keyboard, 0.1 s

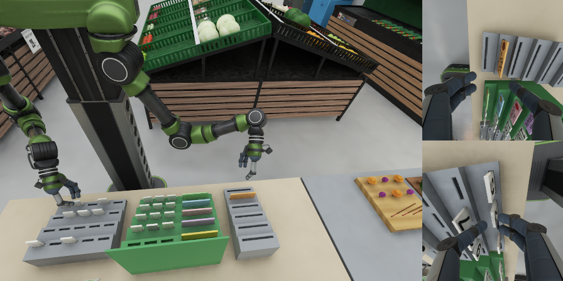R -554 824 406, 27 95 -13, -8 15 99, 18, tips 0 -18 145, 12 17 146, -12 17 146. L 189 713 507, -15 97 -19, 14 -17 -98, 56, tips 0 37 145, 12 -36 147, -12 -35 146. Base. Camera 1730, 4 72 69, 100 -5 0

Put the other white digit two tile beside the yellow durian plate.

R> f6 x7 index 0 -1 0
